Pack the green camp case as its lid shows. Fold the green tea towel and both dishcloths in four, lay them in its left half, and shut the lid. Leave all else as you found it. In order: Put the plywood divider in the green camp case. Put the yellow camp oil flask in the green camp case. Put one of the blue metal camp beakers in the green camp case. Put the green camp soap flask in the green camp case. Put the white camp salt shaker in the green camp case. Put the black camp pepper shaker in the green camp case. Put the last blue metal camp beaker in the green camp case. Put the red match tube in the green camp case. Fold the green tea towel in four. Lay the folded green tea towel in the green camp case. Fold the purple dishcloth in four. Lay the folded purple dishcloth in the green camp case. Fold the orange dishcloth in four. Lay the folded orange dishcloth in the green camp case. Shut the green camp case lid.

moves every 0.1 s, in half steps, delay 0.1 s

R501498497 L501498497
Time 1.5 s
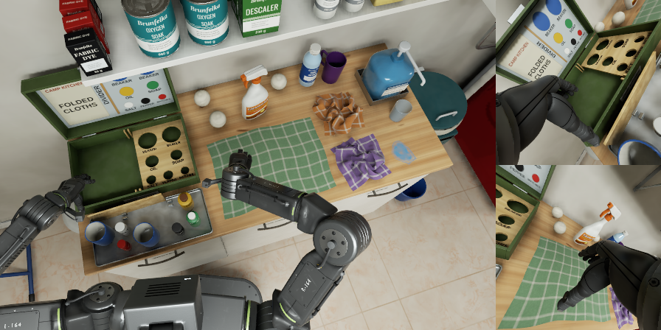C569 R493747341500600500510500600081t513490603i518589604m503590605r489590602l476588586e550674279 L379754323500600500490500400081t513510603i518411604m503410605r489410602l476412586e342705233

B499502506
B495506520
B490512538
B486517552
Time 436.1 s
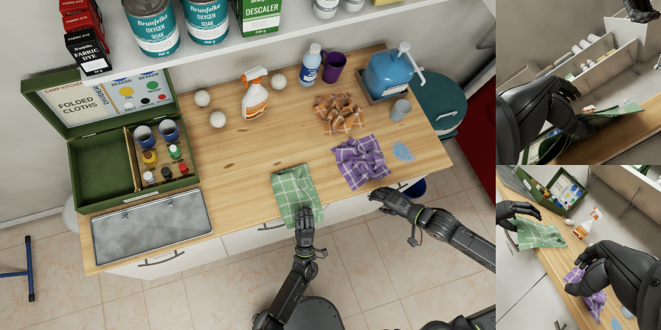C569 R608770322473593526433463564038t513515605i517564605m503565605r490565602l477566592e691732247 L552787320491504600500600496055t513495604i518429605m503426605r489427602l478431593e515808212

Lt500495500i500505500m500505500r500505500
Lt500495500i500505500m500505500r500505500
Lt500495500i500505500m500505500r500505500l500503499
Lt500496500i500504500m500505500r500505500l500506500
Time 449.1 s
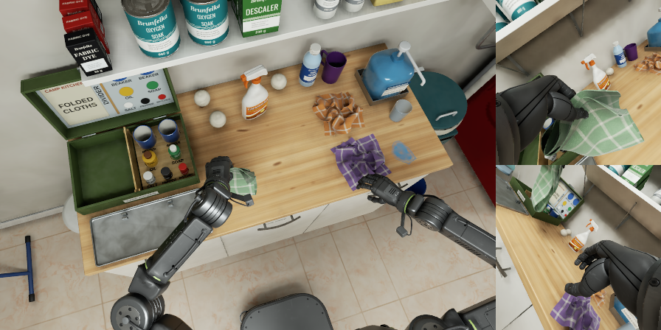C569 R590750327473593526432463563038t513515605i517564605m503565605r490565602l477566592e676712251 L487720332517595526513525404001t513470606i518456606m504458607r489460603l477460592e440712243

B531555501
B533558501
B534560502
B535561502
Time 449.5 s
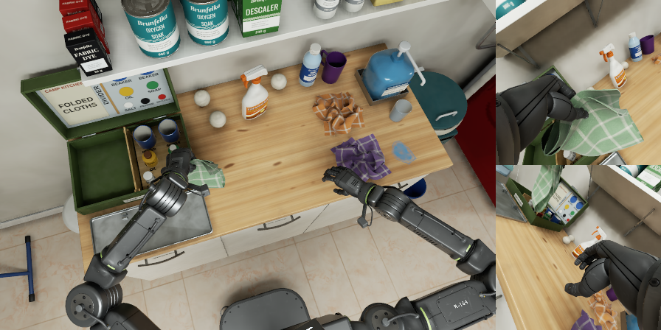C569 R563751333473593525432463563038t513515605i517564605m503565605r490565602l477566592e650712257 L461720338517595527513525404001t513470606i518456606m504458607r489460603l477460592e414712248

B535561502
R501498497 B535560501
B534558501
B532555501
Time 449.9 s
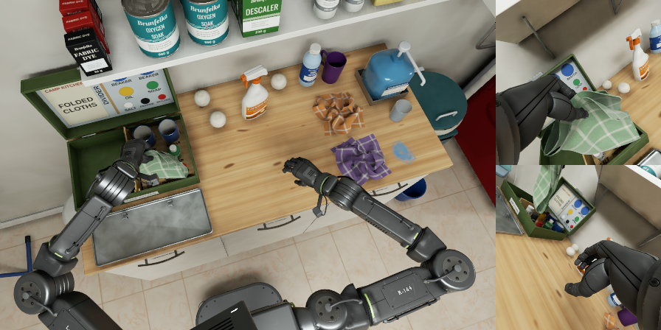C569 R533751340473593525432463563038t513515605i517564605m503564605r490565602l477566592e621712264 L431720345517595527513525404001t513470606i518456606m504458607r489460603l477460592e385712255

B529551501
B526546501
B522539501
B518532501
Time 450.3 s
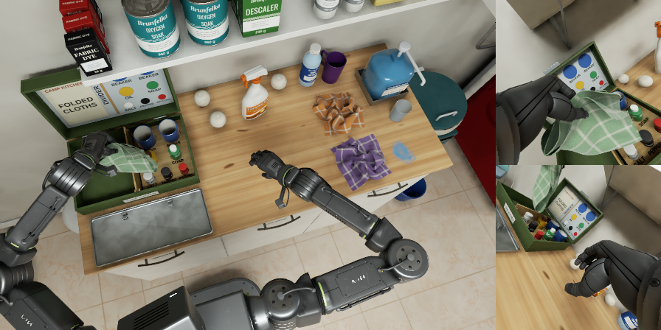C569 R509750345473593525432463563038t513515605i517564605m503565605r490565602l477566592e596712270 L406720350517595527514525404001t513470606i518456606m504458607r489460603l477460592e360712260

B514525501
B510517501
B505508500
hold
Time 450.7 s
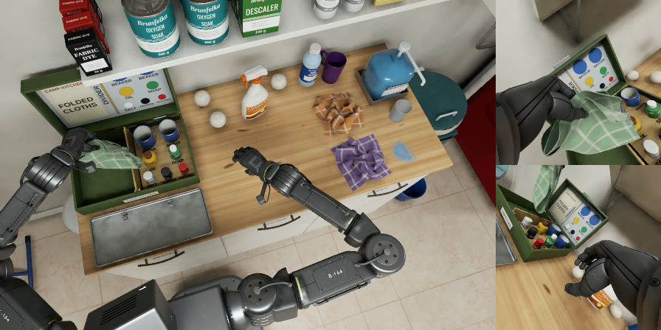C569 R497750348473593525431463563038t513515605i517564605m503565605r490565602l477566592e583712273 L395720352517595527514525404001t513470606i518456606m504458607r489460603l477460592e347712262

hold
hold
hold
hold
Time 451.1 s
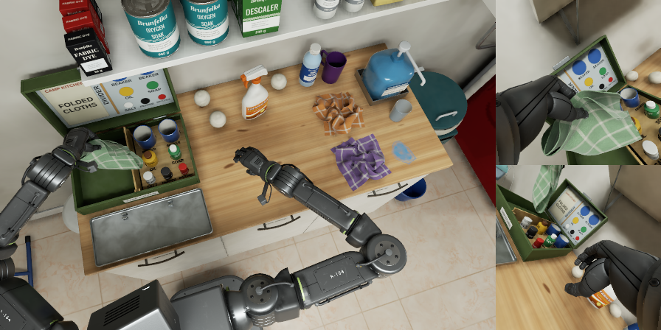C569 R499750348472593525432462563038t513515605i517564605m503565605r490565602l477566592e583712273 L396720352517595527514525404001t513470606i518456606m504458607r489460603l477460592e347712263

hold
hold
hold
hold
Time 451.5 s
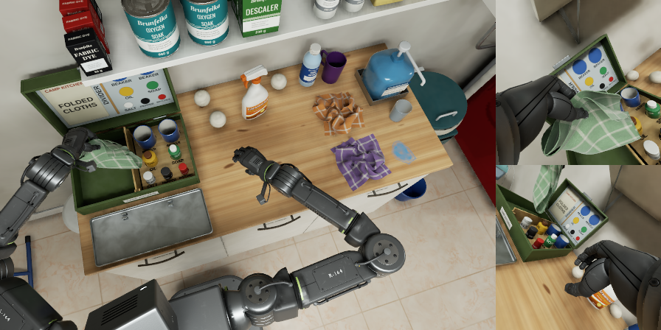C569 R498750348472593525432463563038t513515605i517564605m503564605r490565602l477566592e582712273 L396720352517595527514525404001t513470606i518456606m504458607r489460603l477460592e347712263

hold
hold
hold
hold
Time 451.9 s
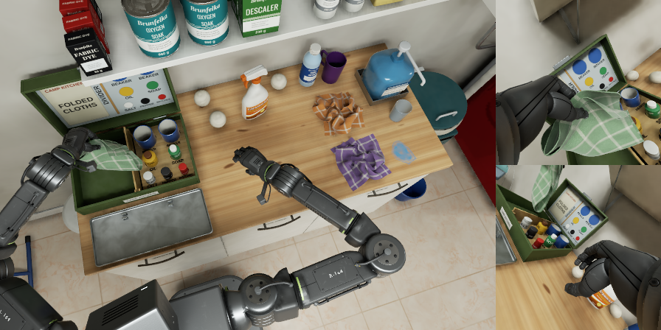C569 R498750348472593525432463563038t513515605i517564605m503565605r490565602l477566592e582712273 L396720352517595527514525404001t513470606i518456606m504458607r489460603l477460592e347712263

hold
hold
hold
hold
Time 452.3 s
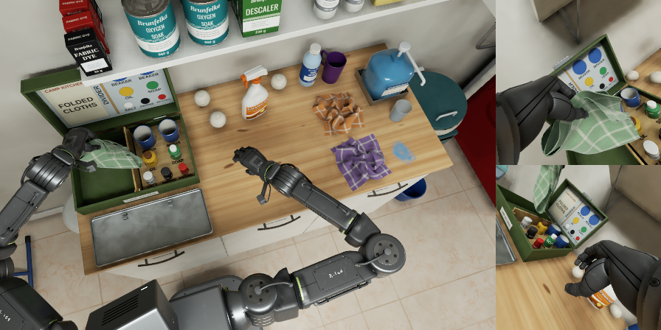C569 R498750348472593525432463563038t513515605i517564605m503565605r490565602l477566592e582712273 L396720352517595527514525404001t513470606i518456606m504458607r489460603l477460592e347712263

L490502489500494500500e496492493
L479506480499486498500e487482481
L467512469497476499500e479476467
L458514463497470499500e477474463
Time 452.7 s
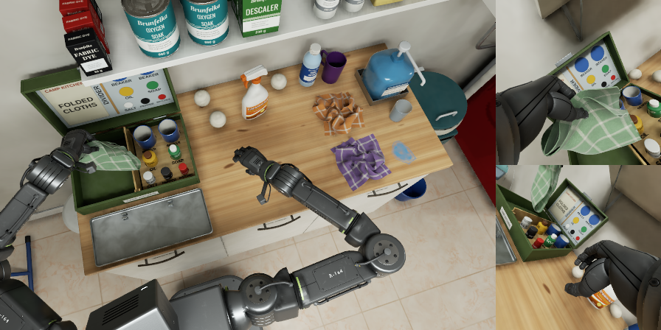C569 R498750348472593525432463563038t513515605i517564605m503565605r490565602l477566592e582712273 L394721350516595527519524405001t513470606i518456606m504458607r489460603l477460592e346711261

L455518460497468499500e479474463
L455520460496466499500e482474466
L459524459495468497500e485476467
L467530458495470497500e489478472
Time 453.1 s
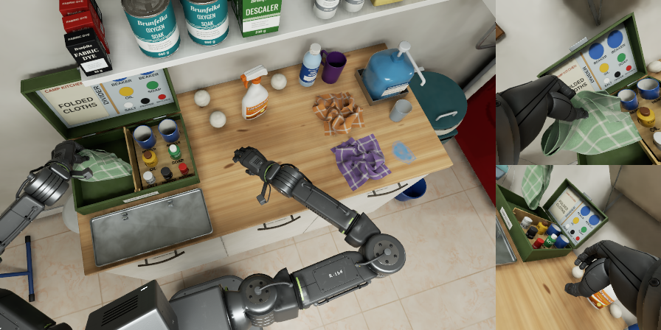C569 R498750348472593525432463563038t513515605i517564605m503565605r490565602l477566592e582712273 L386724344511595528537522410001t513470606i518456606m504457607r489460603l477460592e342706254

L477538461495474497500e490484476
L486544465495478497500e494484483
L493548473495484497500e496488489
L498546480496490499500e501488496
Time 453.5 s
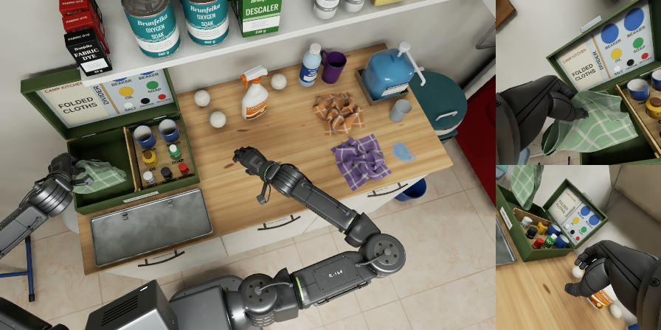C569 R498750348472593525432463563038t513515605i517564605m503565605r490565602l477566592e582712273 L382731338509596527551519416001t513470606i518456606m504457607r489460603l477460592e340703249

L500544487e501486497
L500540494e499490496
L499536496e500498500
L499532496e501506504
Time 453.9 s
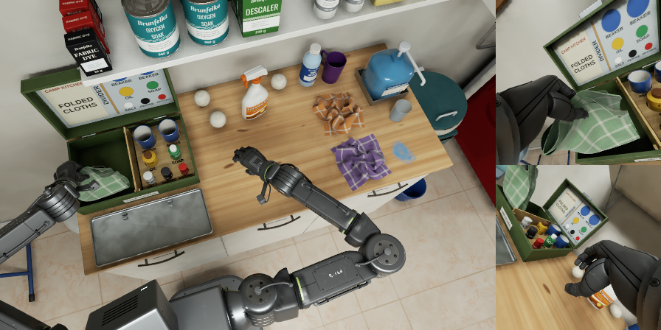C569 R498750348472593525432463563038t513515605i517564605m503565605r490565602l477566592e582712273 L382739336508596526554518418001t513470606i518456606m504457607r489460603l477460592e340701248

L499526496e498508501
L499518498
hold
hold
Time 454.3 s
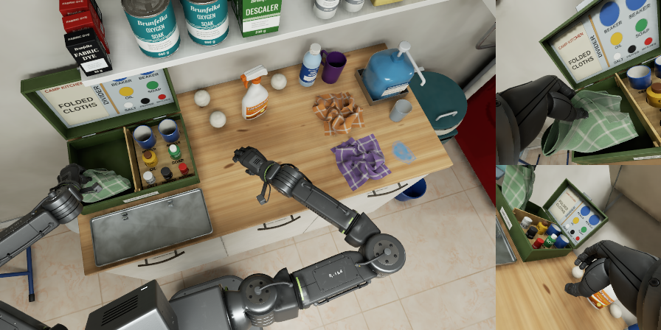C569 R498750348472593525432463563038t513515605i517564605m503565605r490565603l477566592e582712273 L382744336508596526554518418001t513470606i518456606m504457607r489460603l477460592e340702248

hold
hold
hold
L501498497
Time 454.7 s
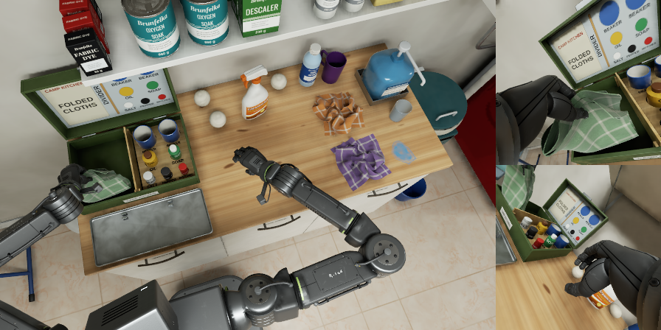C569 R498750348472593525432463563038t513515605i517564605m503564605r490565602l477566592e582712273 L382744336508596526554518418001t513470606i518456606m504457607r489460603l477460592e340702248

hold
hold
hold
hold
hold
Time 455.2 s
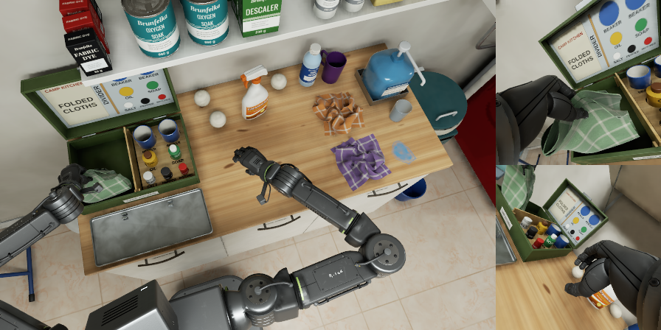C569 R498750348472593525432463563038t513515605i517564605m503565605r490565602l477566592e582712273 L382744336508596526554518418001t513470606i518456606m504457607r489460603l477460592e340702249

hold
hold
hold
L499508498499500496500
L498518501496500495500
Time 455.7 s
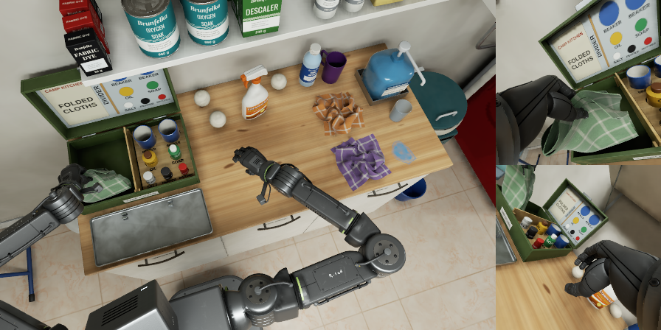C569 R498750348472593525432463563038t513515605i517564605m503565605r490565602l477566592e582712273 L382744336508596526554518418001t513470606i518456606m504457607r489460603l477460592e340702249

L496528506492500494500
L495536510489500493500
L493538517489502491500
L492536521487502492500
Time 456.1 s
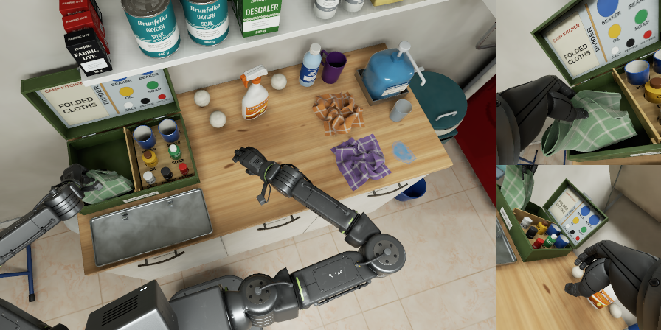C569 R498750348472593525432463563038t513515605i517564605m503565605r490565602l477566592e582712273 L382749337512597521554511417001t513470606i518456606m504457607r489460603l477460592e340704250

L491532524486502490500
L490530527487502492500
L490530528489504491500
L489530531490504495500
